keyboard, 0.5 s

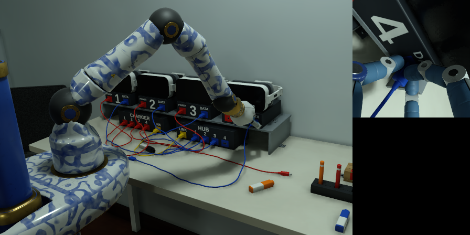R 260 479 1291, 50 54 68, 86 -41 -30, 9, tips 0 -18 146, 0 -1 136, -16 10 146. Base. Camera 612, -2 33 94, 100 6 0

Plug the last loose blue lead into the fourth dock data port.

> a2 s3 z14 thumb 0 -1 1 index 15 9 9 middle -1 0 0
